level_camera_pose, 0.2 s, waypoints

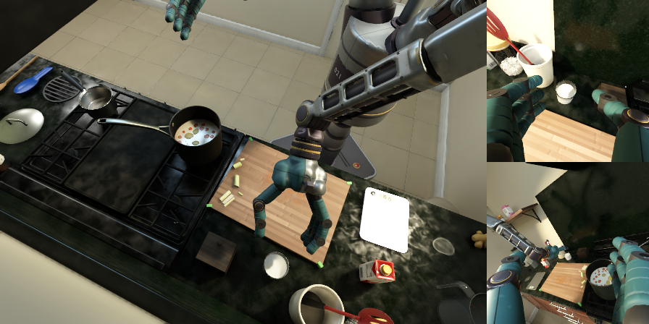R -92 450 782, 5 12 -99, -90 44 1, 202, tips 0 -119 232, 37 116 235, 0 116 235, -37 116 235. L 140 755 183, -19 60 -78, -98 -10 16, 116, tips 0 74 232, 37 -70 235, 0 -70 235, -37 -70 235. Camera 1858, 2 87 49, 100 -2 0
R477613445505512401410544501202t500500500i500500500m500500500r500500500 L535689296481560422402490516116t500500500i500500500m500500500r500500500

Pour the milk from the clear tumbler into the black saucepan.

R477613445505512401410543500202 L534696294487573433401497516116t500499500i500499500m500499500r500499500
